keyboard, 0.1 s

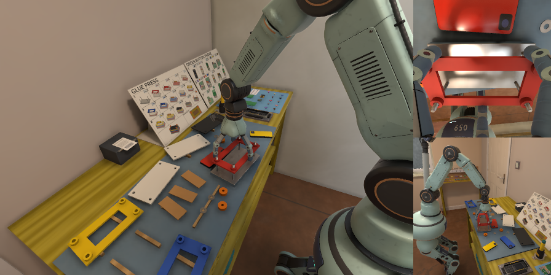R 77 491 605, -1 100 1, 93 0 36, 131, tips 0 -71 148, 62 37 148, -66 39 147. Base. Camera 575, -3 58 82, 100 5 0

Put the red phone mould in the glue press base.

> f2 x15
